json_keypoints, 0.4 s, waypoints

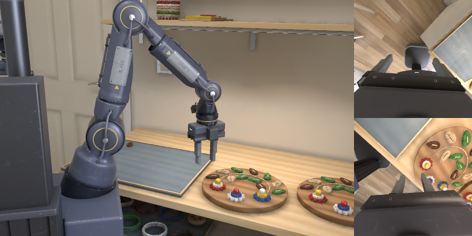R 58 -511 139, 0 0 -100, 25 -97 0, 43. L 431 112 291, 0 0 -100, 0 -100 0, 110. Base. Camera -940 -178 582, 93 -22 -28, -23 -97 2
{"right": {"points": [57.7, -510.6, 259.2, 49.7, -480.4, 139.1, 65.6, -541.8, 139.3]}, "left": {"points": [431.3, 111.7, 411.2, 431.1, 46.9, 291.0, 431.1, 176.9, 291.3]}, "base": [0.0, 0.0, 0.000]}

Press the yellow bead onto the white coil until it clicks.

{"right": {"points": [39.2, -451.3, 289.7, 24.4, -393.0, 169.8, 54.4, -509.2, 169.6]}, "left": {"points": [431.3, 112.2, 410.8, 431.1, 47.3, 290.7, 431.1, 177.3, 290.8]}, "base": [0.0, 0.1, 0.000]}
